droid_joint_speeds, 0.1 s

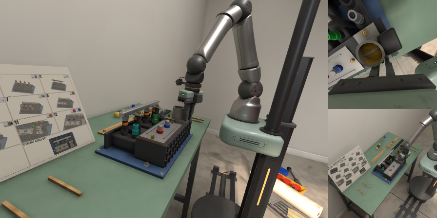R joints -23 18 31 128 -16 37 91, 281 296 106, 0 0 -100, -43 -90 0, 15. Torso joints 544. Base. Camera 136 960 311, 35 -90 -26, -91 -39 12

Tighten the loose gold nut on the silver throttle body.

[0.35, 0.06, 0.40, 0.03, -0.23, 0.03, -1.71, 0.86, 0.000, 0.000, 0.000, 0.00]
